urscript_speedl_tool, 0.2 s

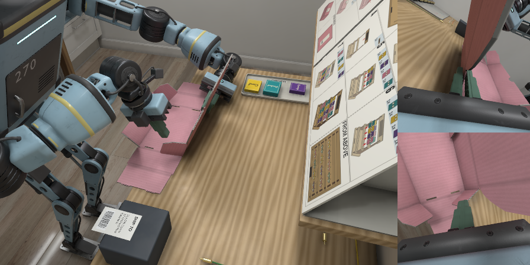R -109 578 617, 35 93 8, 89 -30 -34, 0. L 5 644 796, -41 17 -89, -88 -31 35, 7. Base. Camera 682, -2 69 73, 100 3 0

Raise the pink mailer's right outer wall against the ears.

speedl(in_tool([-0.132, -0.033, -0.025, -1.19, -0.29, -0.19]), a=5) # right
rq_move(255) # right
speedl(in_tool([0.000, 0.000, 0.000, 0.00, 0.00, 0.00]), a=5) # left
rq_move(255) # left
set_base([0.000, 0.000, 0.00])
